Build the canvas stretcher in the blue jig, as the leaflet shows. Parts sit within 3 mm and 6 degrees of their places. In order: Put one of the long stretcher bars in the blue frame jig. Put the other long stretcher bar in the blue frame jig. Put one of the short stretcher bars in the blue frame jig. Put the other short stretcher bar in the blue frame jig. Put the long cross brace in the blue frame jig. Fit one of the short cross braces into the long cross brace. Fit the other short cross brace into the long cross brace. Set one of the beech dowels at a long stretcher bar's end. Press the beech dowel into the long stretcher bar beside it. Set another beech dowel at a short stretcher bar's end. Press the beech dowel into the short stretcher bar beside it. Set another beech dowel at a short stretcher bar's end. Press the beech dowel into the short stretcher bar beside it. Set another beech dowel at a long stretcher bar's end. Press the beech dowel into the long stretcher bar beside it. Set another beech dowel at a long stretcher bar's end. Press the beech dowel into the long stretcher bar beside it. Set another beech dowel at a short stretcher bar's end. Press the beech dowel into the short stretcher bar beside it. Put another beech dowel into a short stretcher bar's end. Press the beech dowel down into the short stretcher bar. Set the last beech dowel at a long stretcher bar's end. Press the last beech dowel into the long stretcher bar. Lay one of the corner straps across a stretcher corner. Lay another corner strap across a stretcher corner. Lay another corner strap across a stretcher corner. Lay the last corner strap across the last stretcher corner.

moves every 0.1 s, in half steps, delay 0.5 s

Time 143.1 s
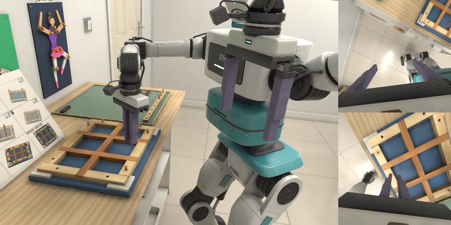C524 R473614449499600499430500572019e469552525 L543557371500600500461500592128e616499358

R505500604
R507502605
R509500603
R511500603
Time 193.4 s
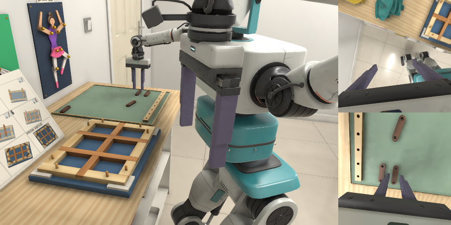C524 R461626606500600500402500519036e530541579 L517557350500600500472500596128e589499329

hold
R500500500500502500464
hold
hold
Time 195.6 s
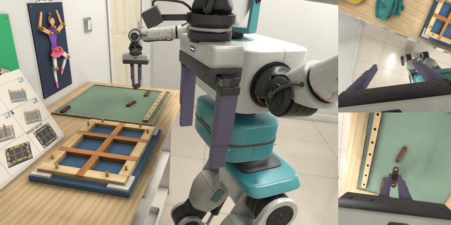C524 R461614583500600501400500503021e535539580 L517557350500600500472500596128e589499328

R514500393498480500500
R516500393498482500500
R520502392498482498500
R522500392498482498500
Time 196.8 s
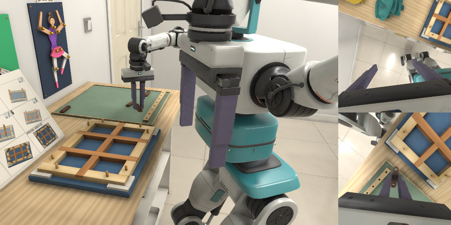C524 R472614512500600501408500460021e514546576 L517557350500600500472500596128e589499329

R513512460498492500500
R507508481
R503502494
hold
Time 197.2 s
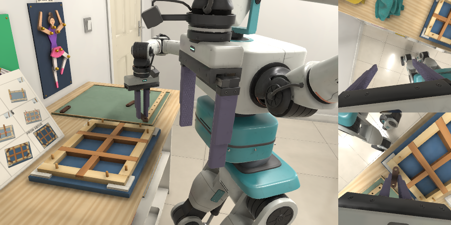C524 R479614491500600500415500448021e493554566 L517557350500600500472500596128e589499329

hold
hold
R497504495500498500500
R495510493500496500500
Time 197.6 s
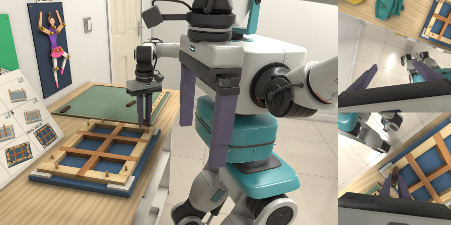C524 R481616483500600500417500444021e484558558 L517557350500600500472500596128e589499329

R497512493500496500500
R500508498
R500508500
R500510502
R500508500
hold
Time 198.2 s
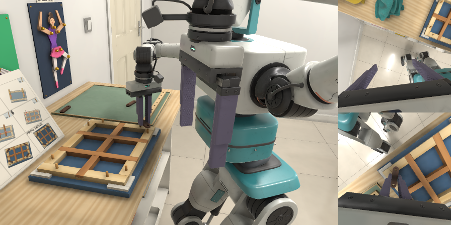C524 R481617482500600500418500443021e484558557 L517557350500600500472500596128e589499329

hold
hold
R500508500
R500516500
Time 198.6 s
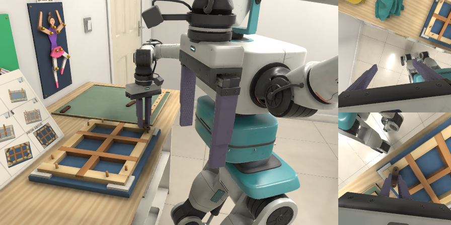C524 R481619482500600500419500442021e484559557 L517557350500600500472500596128e589499329

R500516500
R500512500
hold
R500502502
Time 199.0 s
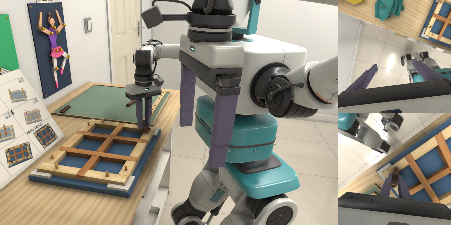C524 R481620482500600500419500442021e484560557 L517557350500600500472500596128e589499329

hold
R500502500
R500502500500500498515
hold
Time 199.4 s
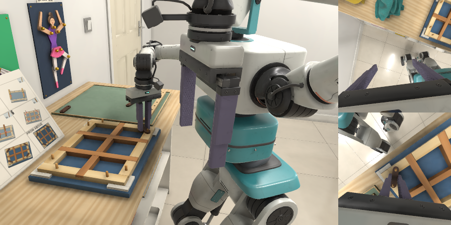C524 R481622482500600500419500442021e484561557 L517557350500600500472500596128e589499329

R500502500500500500500
hold
hold
hold
hold
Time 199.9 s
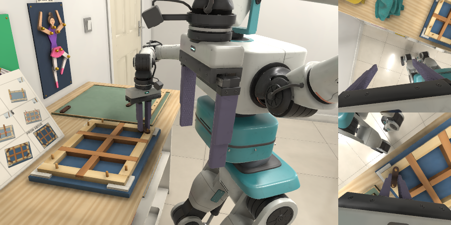C524 R481622482501600500419500442021e484561557 L517557350500600500472500596128e589499329

hold
R500482500
R497464506
R487460532500506500500
R478466561500514500500
R474482585500518500500
R472494597500518500500
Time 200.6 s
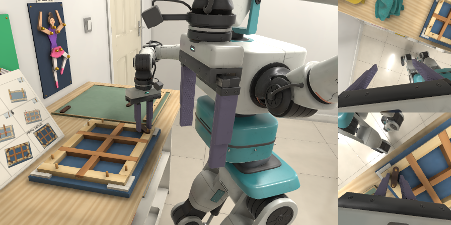C524 R481623482500600500419500442036e484561557 L517557350500600500472500596128e589499329

R477500604502518500500
R483500605502518500500
R487500605500520500500
R491500606500520500500
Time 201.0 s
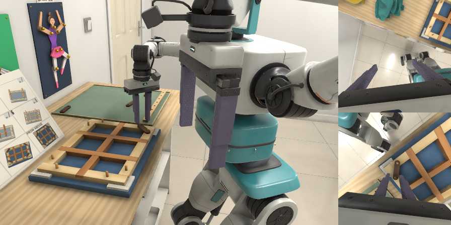C524 R478615489500600500416500446036e490556563 L517557350500600500472500596128e589499329

R494500607502518500500
R498500607502518500500e580476509
R500500608502520500500
R503500606502520500500
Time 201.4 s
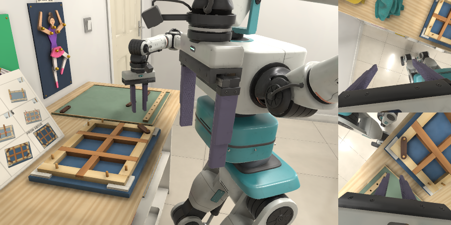C524 R473614511500600500409500458036e512548576 L517557350500600500472500596128e589499329

R507500607502520500500
R507500607500518500500
R507500605500518500500e537492496
R507500605502520500500e529496497
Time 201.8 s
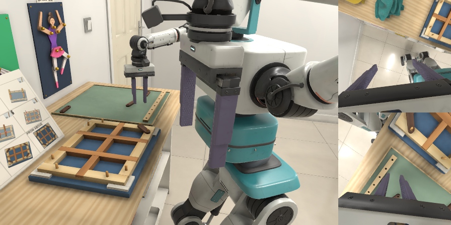C524 R471614535500600500404500472036e531540579 L517557350500600500472500596128e589499329

R507500607502520500500e514500498
R507500607502520500500
R505502606502518500500
R503506604502518498500
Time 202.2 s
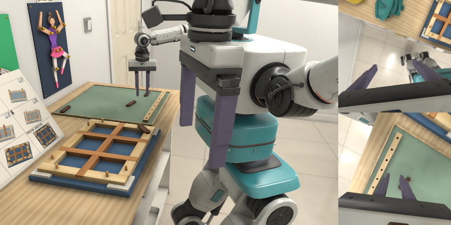C524 R472614558500600499401500487036e544536579 L517557350500600500472500596128e589499328

R499518589502518500500
R496534570502516500500
R497540544502512500500e483516503
R499536520502508500500
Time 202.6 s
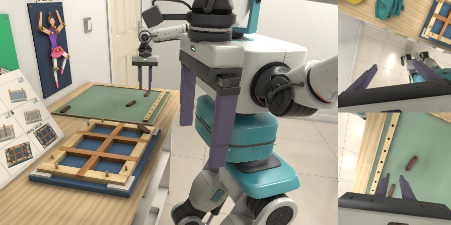C524 R474614584500600499400500504036e548535578 L517557350500600500472500596128e589499328

R499520506
R500506502
hold
hold
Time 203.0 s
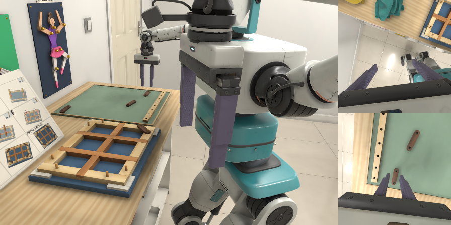C524 R474620603500600499401501516036e543537579 L517557350500600500472500596128e589499328

hold
R500516498
R500530498500502500500
R500532500
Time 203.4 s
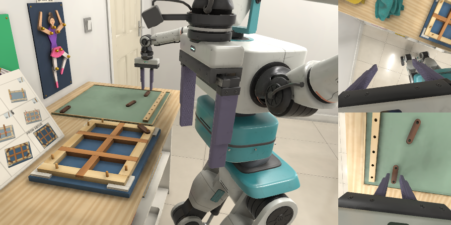C524 R474623604500600500402500518036e542538579 L517557350500600500472500596128e589499328

R500524500
R500516498
R500508498
R500504500
hold
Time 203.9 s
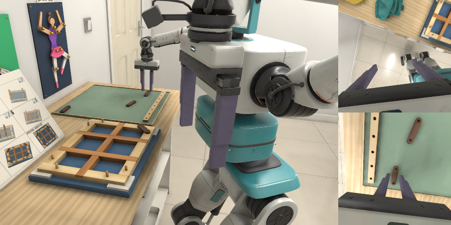C524 R474627604500600500402500519036e542538579 L517557350500600500472500596128e589499328

hold
R500500500500500500464
hold
hold
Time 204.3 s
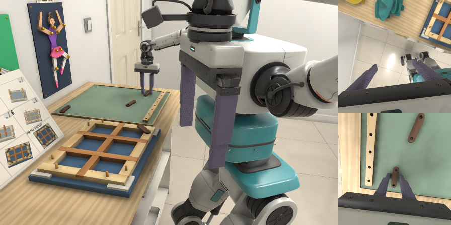C524 R474630604500600500402500519036e541539580 L517557350500600500472500596128e589499328

hold
hold
hold
R500482500
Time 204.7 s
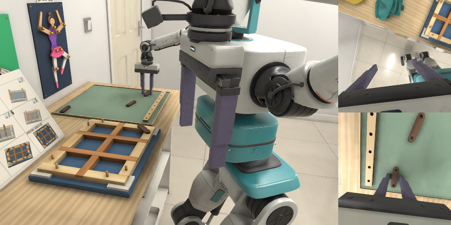C524 R474631604500600500402500519034e541539580 L517557350500600500472500596128e589499328

R498462498
R493442483500506500500
R486434463500514500500
R478444440500518500500e500498500
R469462420500518500500e492502501
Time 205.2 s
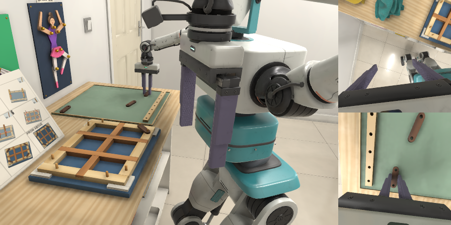C524 R474630604500600500402500519021e541539580 L517557350500600500472500596128e589499328

R462482409498520500500e477508502
R463496405498520498500
R463500403498520500500
R463500403500520500500
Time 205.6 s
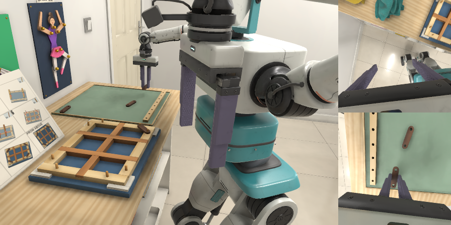C524 R472618598500600500403500526021e543536579 L517557350500600500472500596128e589499328

R461500402500520500500
R461502402498520502500
R463502405498520502500
R463500405500520500500
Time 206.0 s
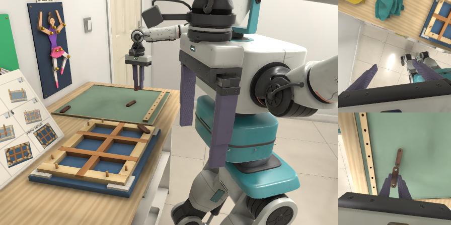C524 R463614575500600500409500542021e537538579 L517557350500600500472500596128e589499329

R461500402500520500500
R461500402498520500500
R463500405498520500500
R463500405500520502500
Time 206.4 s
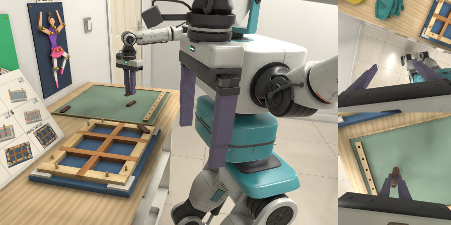C524 R455614554500600500416500555021e525542579 L517557350500600500472500596128e589499329

R461500402500520502500
R461500402500520500500e419524452
R461500404500520500500
R463500407500520502500
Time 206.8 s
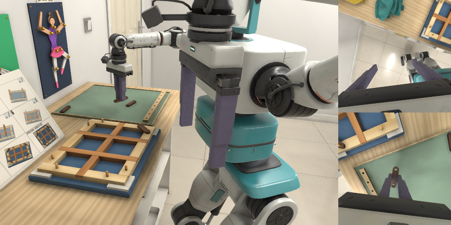C524 R447614535501600500424501565021e513547576 L517557350500600500472500596128e589499329

R468502414498518502500
R470502424498516502500
R477508443500512500500
R486512463500508500500
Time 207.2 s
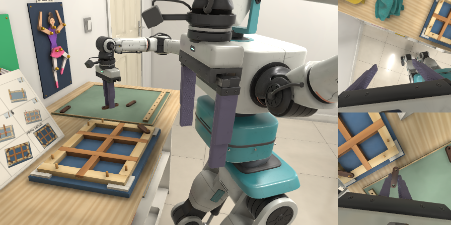C524 R439614514501600500435500576021e495554567 L517557350500600500472500596128e589499329

R493508483
R499502496
hold
hold
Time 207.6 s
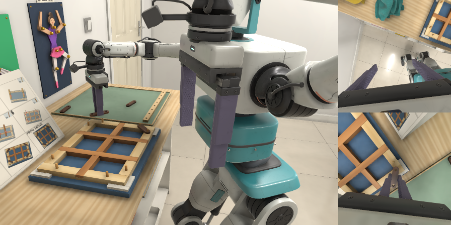C524 R432615495501600500446500584021e479558552 L517557350500600500472500596128e589499329

hold
R496506497500498500500
R493510495500496500500
R495510495
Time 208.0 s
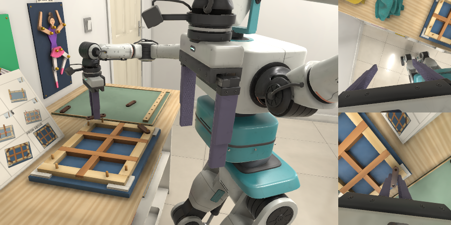C524 R431616492500600500448500585021e478559550 L517557350500600500472500596128e589499329

R498508500
R500510502
R500510500
R500508500
hold
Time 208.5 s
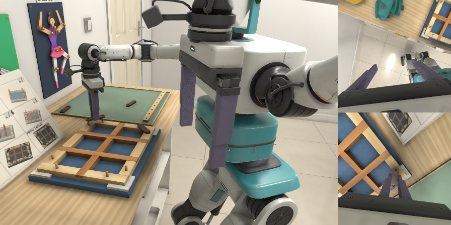C524 R430617492501600500446501584021e477559549 L517557350500600500472500596128e589499329

hold
hold
R500508500
R500516500
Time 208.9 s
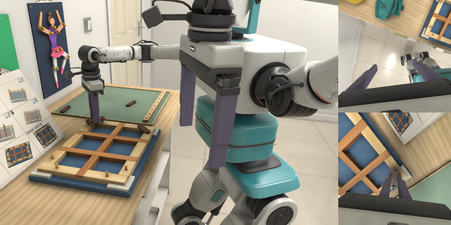C524 R430619492500600500446500584021e477560550 L517557350500600500472500596128e589499329

R500516500
R500512500
hold
hold
hold
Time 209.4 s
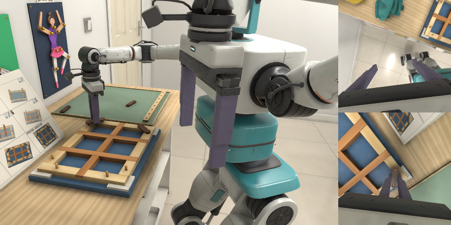C524 R430621492500600500446500584021e478560550 L517557350500600500472500596128e589499329

R500502500500500500515
hold
hold
hold
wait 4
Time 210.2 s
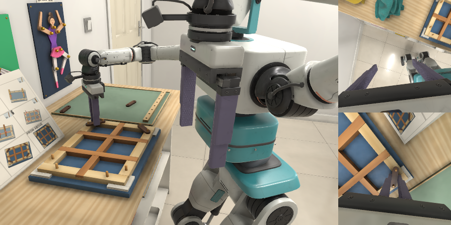C524 R430623492500600500446500584021e478561550 L517557350500600500472500596128e589499329

R500482500
R501464506500498500500
R511458532500492500500
R524466563500486500500
R532482586500482500500
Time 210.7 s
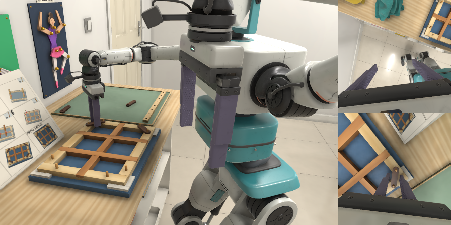C524 R430623492500600500446500584036e478561550 L517557350500600500472500596128e589499329

R534494599500480500500
R536500603500480500500
R538500604500480498500
R538500602500480498500
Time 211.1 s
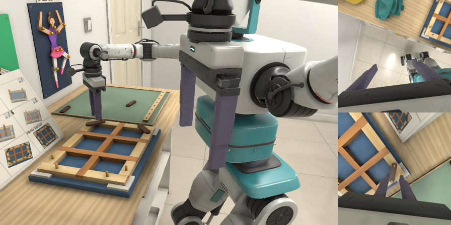C524 R432616497500600500443500582036e479559552 L517557350500600500472500596128e589499329

R536500601500480500500
R538500604502478500500
R538500604502478498500
R538500602500480498500
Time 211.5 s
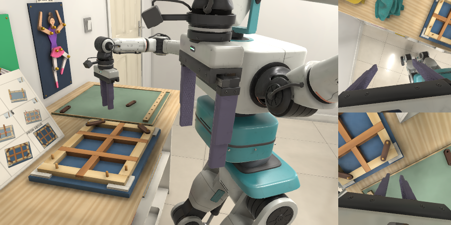C524 R439614518500600500431500573036e494554566 L517557350500600500472500596128e589499328

R534504601500480500500
R532520588500482500500e551482509
R525534569500484500500e536490504
R515540543502486500500e516498503
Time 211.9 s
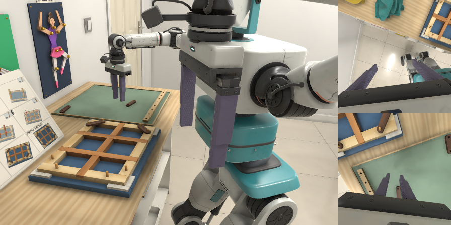C524 R448614544500600500419500559036e516545577 L517557350500600500472500596128e589499328

R509536522502490498500
R501520506
hold
hold
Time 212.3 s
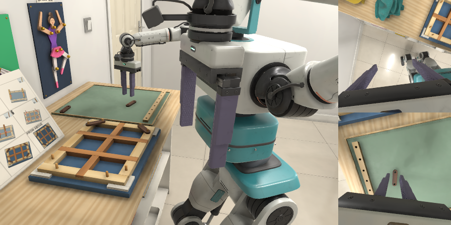C524 R455618563500600499412500548036e528541579 L517557350500600500472500596128e589499329

hold
hold
R500516498500498500500
R500530498
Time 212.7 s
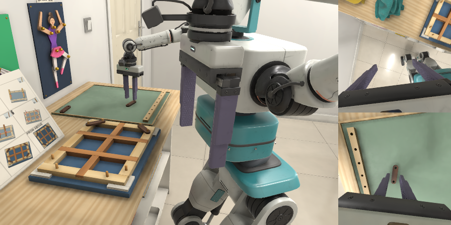C524 R456623566500600500410500544036e528541579 L517557350500600500472500596128e589499328

R500530498500498500500
R500524500
R500516500
R500508500
R500504500
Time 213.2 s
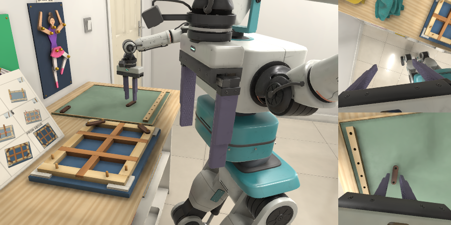C524 R456626565500600500410500543036e528541579 L517557350500600500472500596128e589499328

hold
hold
R500500500500500500464
hold
